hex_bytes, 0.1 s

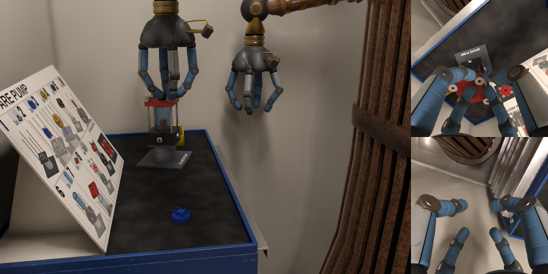R 141 279 1163, 0 100 0, -94 0 33, 66, tips 0 -43 179, 42 0 179, 0 42 179, -42 0 179. L -92 186 944, 0 100 0, 28 0 -96, 28, tips 0 24 179, 23 0 179, 0 -24 179, -24 0 179. Base. Camera 382, -1 31 95, 100 2 0

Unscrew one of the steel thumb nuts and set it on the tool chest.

800800800800800800A9B8008008008008008008008008008008008008027FB8057FF805AB4DB0800800800800800800800800800800800800800800800
